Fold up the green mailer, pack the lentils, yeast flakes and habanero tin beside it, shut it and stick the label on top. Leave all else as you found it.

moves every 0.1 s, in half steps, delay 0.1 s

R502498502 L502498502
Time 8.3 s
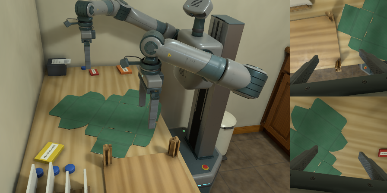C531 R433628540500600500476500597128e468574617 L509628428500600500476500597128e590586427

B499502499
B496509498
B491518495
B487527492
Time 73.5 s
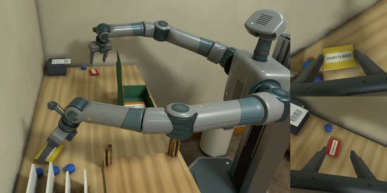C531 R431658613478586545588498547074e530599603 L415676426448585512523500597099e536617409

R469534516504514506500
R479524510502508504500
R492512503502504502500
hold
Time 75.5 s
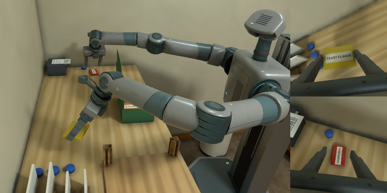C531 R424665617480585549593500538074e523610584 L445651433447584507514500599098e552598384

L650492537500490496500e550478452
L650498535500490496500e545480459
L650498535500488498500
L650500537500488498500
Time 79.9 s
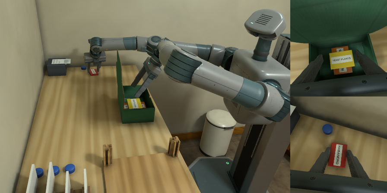C531 R424676618480585549593500538051e523615586 L496649512450586491483501598099e538578434

R508504497500500500500 L516428393500520468500
L519450379501520466490
R508502497500500500497 L520476369501520466500e533520386
L518490365501522464487
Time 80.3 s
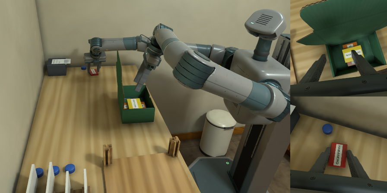C531 R424676618480585550593500538052e523615587 L498635496465594496494502600079e543575416

L504498372499524462500
L484500388499524460494
L457502433499522464500
L442500476498516472500
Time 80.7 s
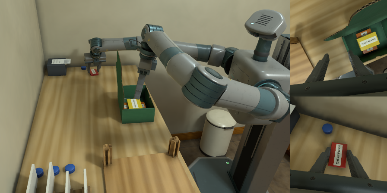C531 R424676618480584550593500538051e523615588 L499634474487599500508501600060e548581400

L454500503499510484500
L475500508
hold
R506500498
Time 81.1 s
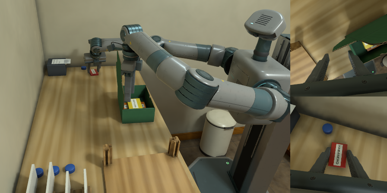C531 R424676618480585550593500538051e523615588 L491634471500600501516499599060e544584405

hold
L502498500500500500500
hold
R506496498500500500496
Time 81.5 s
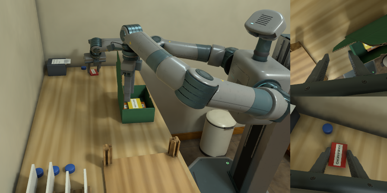C531 R424676618480585550593500538051e523615587 L491634471500600500516500599060e544584406

R508474499
R508452497500498500500
R519436491500494500500
R529438484498490500500
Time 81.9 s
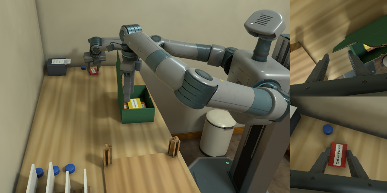C531 R424673618480584550593499538051e523613588 L491634471500600500516500599060e544584406

R538446481498488500500
R538450477498486500500
R544450469500484500500
R559444460500478500500e538458577
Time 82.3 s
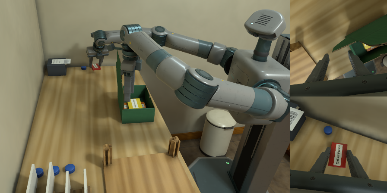C531 R429664615477585548590500544051e528603601 L491634471500600500516500599060e544584406

R572438451500472500500e548460586
R589440443498466498500
R601448431498462498500
R614466422498460498500
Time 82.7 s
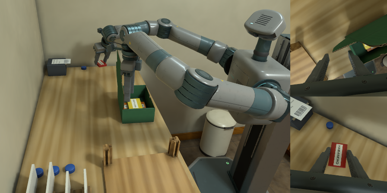C531 R440654607469584544582500557051e537595617 L491634471500600500516500599060e544584406

R621480417498458498500
R627492415500458498500
R627496411500458498500
R627500409500458498500
